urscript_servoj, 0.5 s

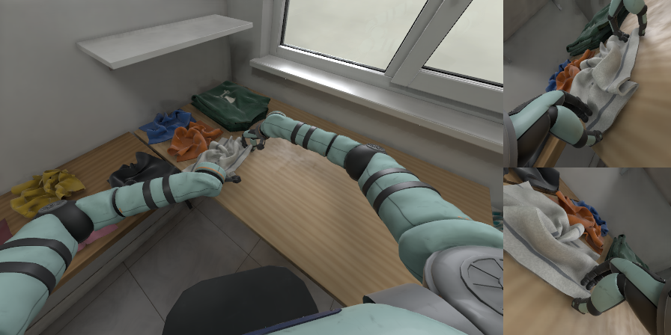R joints 65 37 -59 65 84 -50 10, 639 -119 864, 4 4 -100, 77 63 6, 25, tips 13 21 105, 17 58 106, 4 59 105. L joints 61 30 -69 105 61 -119 136, 484 52 867, 6 1 -100, -96 -27 -6, 28, tips 13 -20 105, 18 -62 105, 4 -59 106. Torso joints 265. Base. Head -12 46. Camera 125 -16 1386, 61 -14 -78, -20 -98 2
servoj([1.1334, 0.6487, -1.0343, 1.1325, 1.4739, -0.8645, 0.1775]) # right
rq_move(176) # right
set_thumb([0.013, 0.021, 0.105]) # right
set_index([0.017, 0.058, 0.106]) # right
set_middle([0.004, 0.059, 0.105]) # right
servoj([1.0713, 0.5271, -1.2095, 1.8359, 1.0668, -2.0701, 2.3725]) # left
rq_move(168) # left
set_thumb([0.013, -0.020, 0.105]) # left
set_index([0.018, -0.062, 0.105]) # left
set_middle([0.004, -0.059, 0.106]) # left
set_torso([0.265])
set_base([0.000, 0.000, 0.0000])
set_head([-0.2018, 0.7981])

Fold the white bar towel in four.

servoj([1.1338, 0.6484, -1.0344, 1.1306, 1.4754, -0.8655, 0.1761]) # right
rq_move(236) # right
set_thumb([0.013, 0.029, 0.105]) # right
set_index([0.018, 0.044, 0.105]) # right
set_middle([0.004, 0.049, 0.105]) # right
servoj([1.0687, 0.5271, -1.2113, 1.8301, 1.0678, -2.0591, 2.3650]) # left
rq_move(215) # left
set_thumb([0.013, -0.029, 0.105]) # left
set_index([0.018, -0.060, 0.105]) # left
set_middle([0.004, -0.048, 0.105]) # left
set_head([-0.2009, 0.7966])
